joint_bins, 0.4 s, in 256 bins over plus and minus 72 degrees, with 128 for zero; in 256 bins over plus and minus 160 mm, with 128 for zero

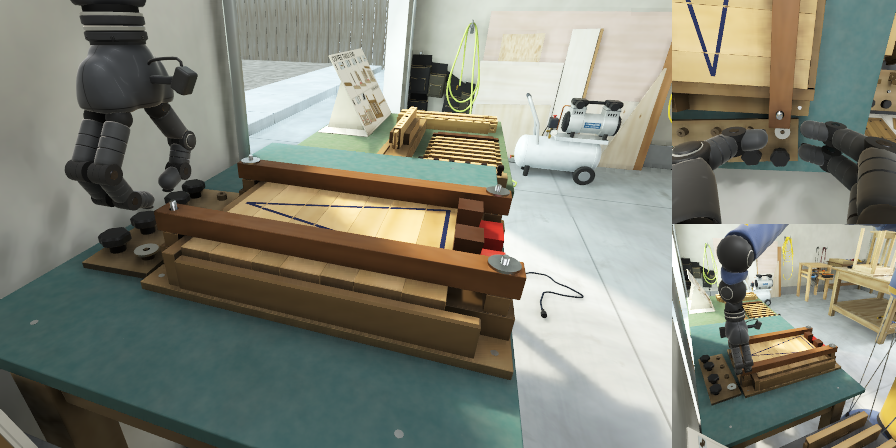R joints 92 7 -115 72 -66 10 52, 860 65 109, -2 1 -100, -26 97 2, 36, tips 0 -30 159, 15 28 160, -15 29 160. Torso joints 841. Base. Camera 416 316 310, 49 -74 -46, -83 -55 1

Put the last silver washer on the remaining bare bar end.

121 122 125 112 132 130 120 61 128 128 128 128 128 128 128 128 128 130 128 128 128
